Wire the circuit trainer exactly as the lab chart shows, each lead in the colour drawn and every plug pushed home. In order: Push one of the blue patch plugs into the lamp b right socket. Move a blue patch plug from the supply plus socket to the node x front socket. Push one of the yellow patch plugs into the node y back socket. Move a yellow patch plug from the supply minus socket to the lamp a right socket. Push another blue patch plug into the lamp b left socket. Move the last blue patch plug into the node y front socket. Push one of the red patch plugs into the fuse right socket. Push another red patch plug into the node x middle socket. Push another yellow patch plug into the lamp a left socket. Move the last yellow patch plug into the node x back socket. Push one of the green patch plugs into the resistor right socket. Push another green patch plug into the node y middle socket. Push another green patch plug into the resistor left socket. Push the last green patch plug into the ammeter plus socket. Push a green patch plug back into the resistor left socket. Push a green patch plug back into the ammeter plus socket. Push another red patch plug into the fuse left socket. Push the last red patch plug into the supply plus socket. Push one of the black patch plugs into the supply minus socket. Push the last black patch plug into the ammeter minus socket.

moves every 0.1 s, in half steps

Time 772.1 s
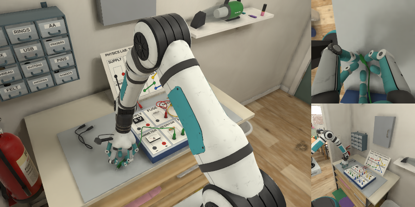C539 R467699398488596474541529587036t500474633i518494642m515521632r485521632l482494642e505555367

R502514499i498501499l503501498
R504508499
R504504499i498501500l502501499
hold
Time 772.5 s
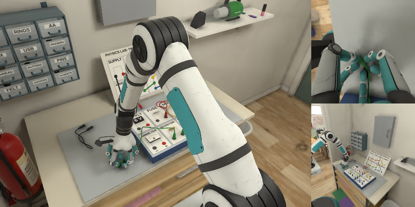C539 R467702398488596474541529587036t500474633i517495641m515521632r485521632l484495640e504556368

R502500499i498501499l502501500
Ri498501499
R502500499i497501499l502500500
Rl502501499
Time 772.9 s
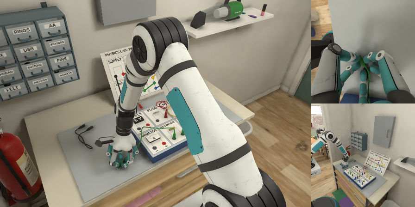C539 R467702398488596474541529587036t500474633i514496640m515521632r485521632l486496640e504557368

R502500499i498501499l503501499
Ri498501499
Ri498501499l502501499
R502500499i497500499l503501498
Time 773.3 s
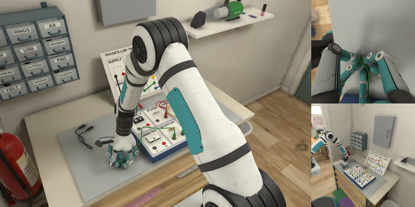C539 R467703398488596474541529587036t500474633i513496640m515521632r485521632l488496640e504557368

hold
hold
Rl502500499
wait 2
R502502499
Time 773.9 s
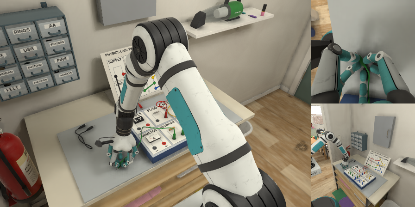C539 R467703398488596474541529587036t500474633i512496640m515521632r485521632l488496639e504557368

R502504499
R502504499
Ri499501499
Rl502501500
R501504498l501501500
hold
Ri499501500
R502498499l501500500
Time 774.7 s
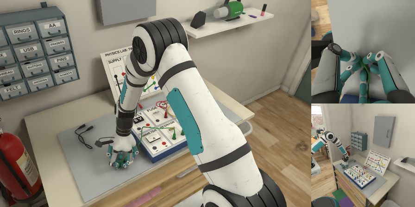C539 R467703398488596474541529587036t500474633i512496639m515521632r485521632l488496639e504557369

hold
Rl501500500
hold
hold
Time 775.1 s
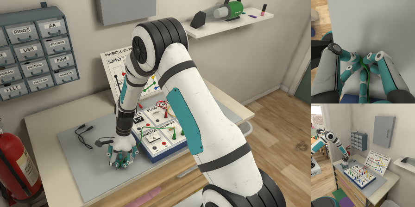C539 R467703398488596474541529587036t500474633i512496639m515521632r485521632l488496639e504557368

R502506499
R502510499
R502510499
hold
hold
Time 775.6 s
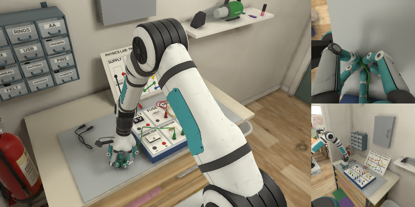C539 R467703399488596474541529587036t500474633i512495639m515521632r485521632l488495639e504557369

Ri490504496l509504498
Ri489504495l511504495
Ri490504495
hold
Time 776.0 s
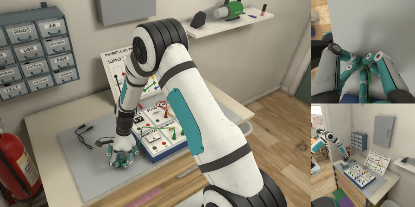C539 R467703398488596474541529587036t500474633i510496639m515521632r485521632l488496639e504557369

hold
Rl510503495
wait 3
R502502499i491503495
R502490499
R502472499l509503495
R502456499l509501496
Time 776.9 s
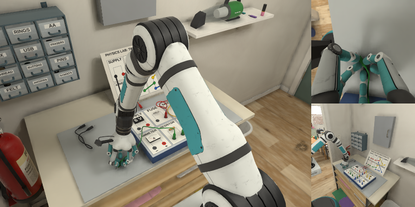C539 R467701399488596474541529587036t500474633i511498640m515521632r485521632l489498640e505555368

R503448497i490500494l509501496
R503450497l509501496
R502468499i490501495l509501496
Rl510502496
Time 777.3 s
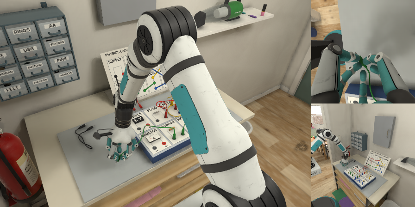C539 R467691398488596474541529587036t500474633i510498640m515521632r485521632l488498641e507549364

hold
hold
hold
Rm499498501r501498501
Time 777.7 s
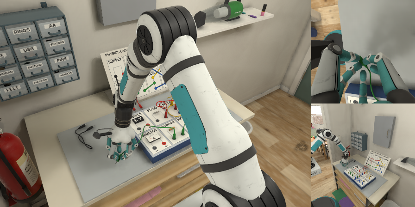C539 R467691398488596474541529587036t500474633i510498640m515521632r485521632l489499642e507550364

Ri490502495m500501504r499501504l510501495
Rl510502496
Rm501502504r498502504
Ri490502495m502503504r498503504
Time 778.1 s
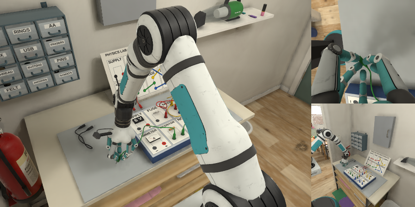C539 R467692398488596474541529587037t500474633i510499641m516522636r484522636l488501644e507550364

Rm502503504r498503504
Ri490503495m503503504r498503504l510501496
hold
hold
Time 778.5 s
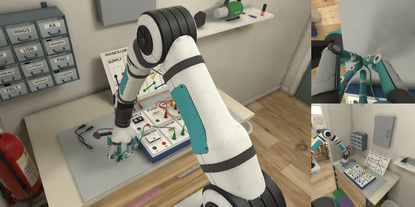C539 R467692398488596474541529587044t500474633i509500642m519525641r481526641l488502645e507550364

hold
Rm502504504r497504504l510501495
Ri490503495l510501496
Rm503504504l510502496
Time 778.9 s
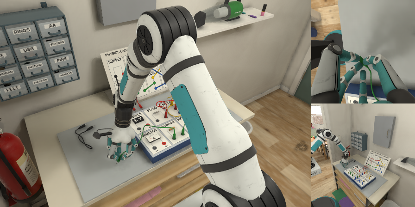C539 R467692398488596474541529587049t500474633i509501642m521529645r479529645l488503646e507550364

Rm502503502r498503502
hold
Ri490502495l511501496
hold
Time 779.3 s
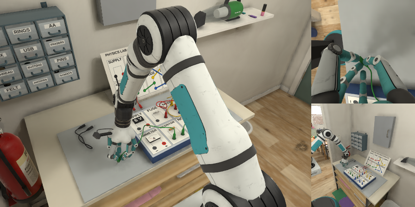C539 R467692398488596474541529587053t500474633i508501643m522531646r477531646l488504647e507550364

hold
hold
hold
Rm495493501r505493501
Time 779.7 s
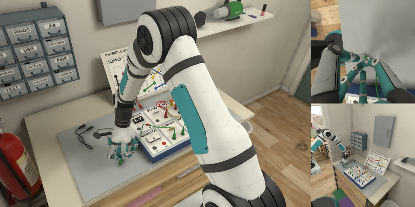C539 R467692398488596474541529587053t500474633i504502641m522531646r477531646l493504645e507550364

Rm495494502r505494502
Rm495494502r505494502
Rm495493501r505494501
Rm496493501r505493501
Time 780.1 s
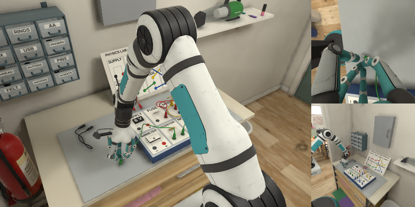C539 R467692398488596474541529587042t500474633i504502641m517525648r482525648l493504645e507550364

Rm496493501r504493501
Rm495493500r504493500
Rm495494500r505493500
Rm495494500r505494500
